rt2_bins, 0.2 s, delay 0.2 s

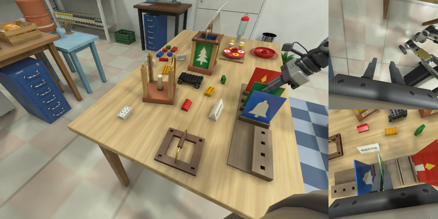R 412 -557 914, 33 38 -86, 70 -72 -4, 4. L 370 351 1002, 0 0 -100, -78 -63 0, 36. Base. Head -20 45. Camera 117 -28 1263, 67 -24 -71, -34 -94 0

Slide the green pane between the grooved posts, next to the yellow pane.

0 128 128 135 128 128 128 254 128 128 128 128 128 128 172 128 128 128 128 128
